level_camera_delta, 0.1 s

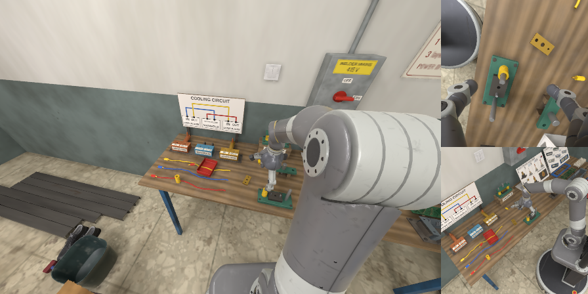R 229 577 494, 1 100 9, 0 -9 100, 116, tips 0 -74 176, 30 124 157, 0 65 178, -30 122 159. Base. Camera 746, 0 63 78, 100 0 0

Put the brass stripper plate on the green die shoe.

R482498530497465498484t500507500i500500500m500488500r500503497 B500500500
